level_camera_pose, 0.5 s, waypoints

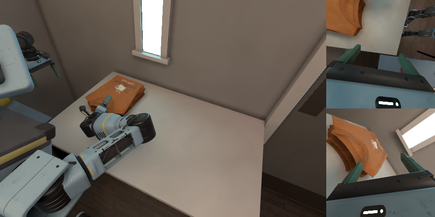R -290 711 740, 12 17 98, 44 -89 10, 108. L -574 576 764, 21 97 -12, -48 0 -88, 108. Base. Camera 887, 4 70 71, 100 -5 0
R428678435512517598544411510108 L356644441521597488452500412108 B500500500

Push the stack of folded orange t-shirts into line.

R444690420546526585513403522108
